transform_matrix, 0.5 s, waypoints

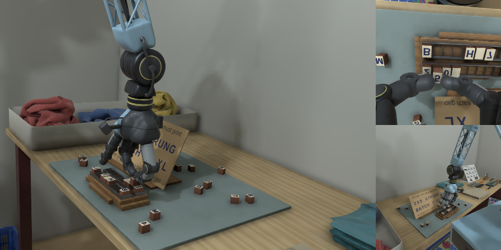R 560 -39 69, 0 4 -100, -24 97 4, 7, tips 0 -18 158, 30 117 164, 0 13 160, -30 114 166. Base. Camera 288 -922 443, 40 88 -25, 92 -39 8
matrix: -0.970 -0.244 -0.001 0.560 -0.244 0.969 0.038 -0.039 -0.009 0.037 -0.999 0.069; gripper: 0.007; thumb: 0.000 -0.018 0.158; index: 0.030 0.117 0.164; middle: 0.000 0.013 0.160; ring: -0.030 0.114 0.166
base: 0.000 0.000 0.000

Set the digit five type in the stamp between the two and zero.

matrix: -0.970 -0.244 0.000 0.560 -0.243 0.969 0.039 -0.041 -0.010 0.037 -0.999 0.057; gripper: 0.000; thumb: 0.000 -0.015 0.157; middle: 0.000 0.009 0.159; ring: -0.030 0.117 0.163
